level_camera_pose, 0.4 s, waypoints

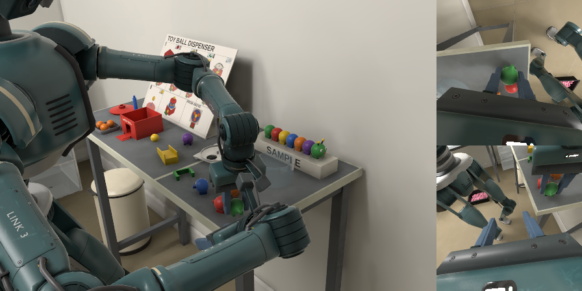R -31 493 638, -51 54 67, 79 -1 61, 56. L 12 532 793, -6 98 20, -95 1 -30, 33. Base. Camera 574, -2 43 90, 100 5 0
R492623410449554567579499561056 L503633448494598520405501470033 B500500500

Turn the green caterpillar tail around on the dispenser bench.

L502637447488598516420500439000
